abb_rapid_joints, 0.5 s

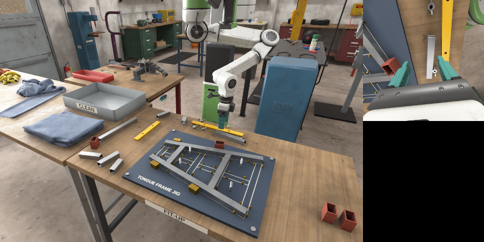R joints -118 85 136 145 132 70 51, 475 233 104, 0 0 -100, -100 -5 0, 70. Torso joints 540. Base. Camera 1398 492 658, -76 -42 -50, -47 88 -1
MoveAbsJ [-118.4,85.5,135.6,145.0,132.1,69.8,51.0], vmax, fine, tool0;
g_MoveTo 70.1;
Set_torso [540.1];
Set_base [0.0,0.0,0.0];

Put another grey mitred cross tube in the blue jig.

MoveAbsJ [-115.2,94.5,146.5,146.7,139.5,58.6,54.4], vmax, fine, tool0;
Set_torso [539.0];
Set_base [0.0,-0.1,0.0];
